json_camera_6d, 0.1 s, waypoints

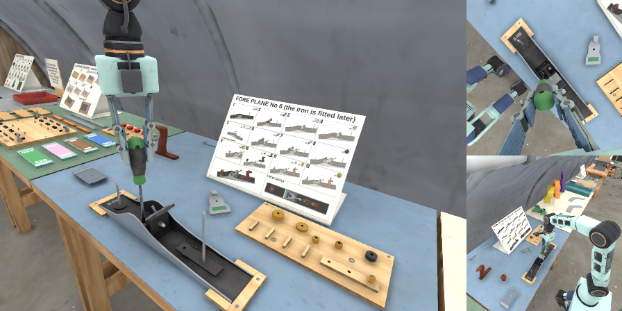R -197 -7 512, -5 91 41, 88 -16 45, 31. Base. Camera 423, 4 -91 -41
{"arm": {"position": [-0.197, -0.007, 0.512], "rotation": [-0.475, -0.383, 0.792, 0.879, -0.157, 0.451], "gripper": 0.031}, "base": [0.000, 0.000, 0.000]}

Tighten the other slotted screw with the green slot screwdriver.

{"arm": {"position": [-0.194, -0.010, 0.518], "rotation": [-0.991, -0.098, 0.094, 0.126, -0.400, 0.908], "gripper": 0.022}, "base": [0.001, 0.000, 0.000]}
